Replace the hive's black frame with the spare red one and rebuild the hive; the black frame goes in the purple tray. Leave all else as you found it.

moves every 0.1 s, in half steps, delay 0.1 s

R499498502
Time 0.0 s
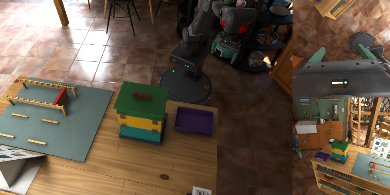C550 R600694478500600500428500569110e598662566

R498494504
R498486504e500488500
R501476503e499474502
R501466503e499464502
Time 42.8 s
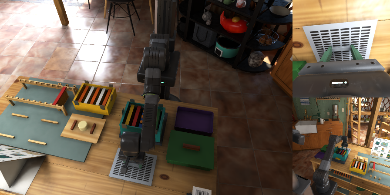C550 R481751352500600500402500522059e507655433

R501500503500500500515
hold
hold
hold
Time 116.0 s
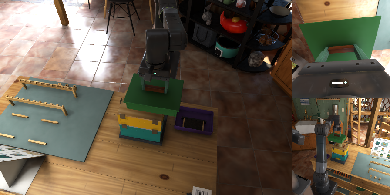C550 R499666399500600500402500522080e517605490

R452560530
R476558517
R494546508
R500526504
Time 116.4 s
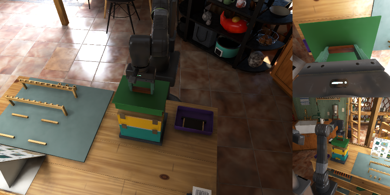C550 R492678403500600500402500522080e515604491

R501510503
hold
hold
R502500501
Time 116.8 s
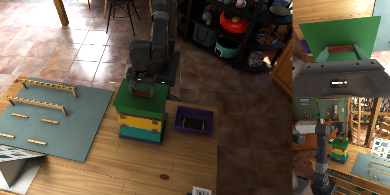C550 R492680403500600500402500522080e515604491

R504506502
R504514502
R501518503
R500514504
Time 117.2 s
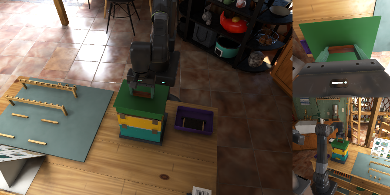C550 R493683403500600500402500522080e515605490

R501510503
hold
hold
hold
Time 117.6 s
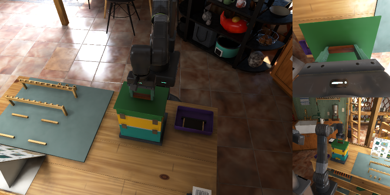C550 R492685403500600500402500522080e515605490

R501500503500500500530
hold
hold
hold
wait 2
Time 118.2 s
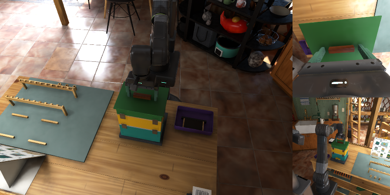C550 R493685403500600500402500522110e515605490

R500484504
R500458504
R500434509
R504420520
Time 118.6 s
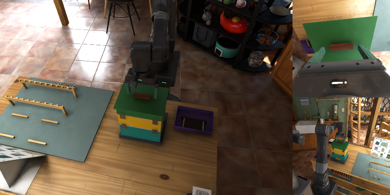C550 R493677403500600500402500522110e515604492

R508416533
R510422547
R510436552
R509452545
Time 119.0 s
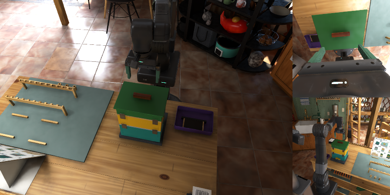C550 R495661412500600500402500522110e516601502

R508466533
R505478522
R503488513
hold
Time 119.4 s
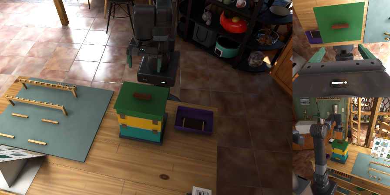C550 R496655417500600500402500522110e517600508

hold
R499500502
hold
hold
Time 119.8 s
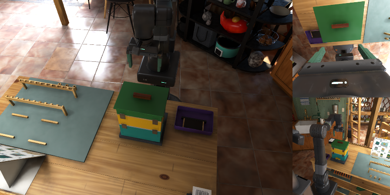C550 R496655417500600500402500522110e517600507

hold
hold
hold
hold
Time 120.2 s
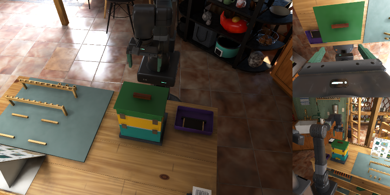C550 R496655417500600500402500522110e517600507

done
